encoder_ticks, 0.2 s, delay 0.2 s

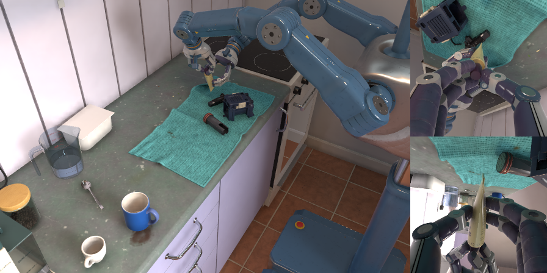R joints 117 -8 67 -101 66 -46, 672 49 1044, 8 88 -46, -99 1 -17, 12, tips 0 -14 145, 12 15 145, -12 14 145. L joints 128 -3 55 30 -74 -165, 676 92 1114, -2 -46 -89, 92 33 -19, 4, tips 0 11 145, 12 -13 147, -12 -7 146. Torso joints 765. Camera 36 1136 1835, 40 -65 -65, -85 -53 1
3379,1955,2808,897,2794,1524,12,0,-14,145,12,15,145,-12,14,145,3503,2015,2675,2390,1206,174,4,0,11,145,12,-13,147,-12,-7,146,765

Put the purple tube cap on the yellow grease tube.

3379,1955,2807,896,2794,1525,0,0,8,133,12,-1,139,-12,0,139,3504,2015,2676,2391,1207,174,22,0,19,145,12,-21,147,-12,-21,146,765
